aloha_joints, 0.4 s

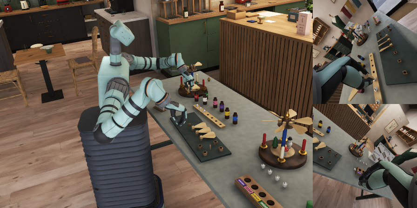R joints -20 75 67 110 125 -115 45, 320 -546 311, 0 1 -100, 100 -8 0, 0, tips 12 36 104, 18 44 105, 3 41 105. L joints 62 48 -40 119 90 -94 53, 469 69 179, 1 0 -100, -68 73 0, 2, tips 13 -29 104, 15 -49 106, 5 -38 53. Torso joints 229. Base. Camera 207 -1564 928, 3 89 -45, 99 -8 -10
[1.084, 0.831, -0.701, 2.075, 1.573, -1.634, 0.930, 0.02, 0.013, -0.029, 0.104, 0.015, -0.049, 0.106, 0.005, -0.038, 0.053, -0.348, 1.306, 1.171, 1.923, 2.180, -2.010, 0.788, 0.00, 0.012, 0.036, 0.104, 0.018, 0.044, 0.105, 0.003, 0.041, 0.105, 0.229, 0.000, 0.000, 0.000]

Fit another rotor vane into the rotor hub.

[1.065, 1.075, -0.573, 2.101, 1.697, -1.675, 1.052, 0.01, 0.014, -0.043, 0.099, 0.016, -0.034, 0.100, 0.005, -0.038, 0.053, -0.348, 1.307, 1.174, 1.922, 2.182, -2.012, 0.788, 0.00, 0.013, 0.040, 0.103, 0.018, 0.042, 0.104, 0.003, 0.040, 0.104, 0.228, 0.000, 0.000, 0.000]
